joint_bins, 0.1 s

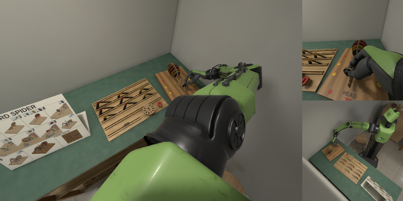R joints -42 68 41 59 115, 228 -634 114, 31 56 -77, 87 -49 0, 1, tips 15 39 125, 24 55 125, 7 55 126, -10 44 56. Torso joints 800. Base. Head -52 58. Camera 92 -54 741, 33 -42 -85, -79 -62 0

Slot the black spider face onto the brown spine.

128 128 128 128 128 0 128 128 128 128 128 128 128 128 128 128 128 128 125 128 128 128 128 128
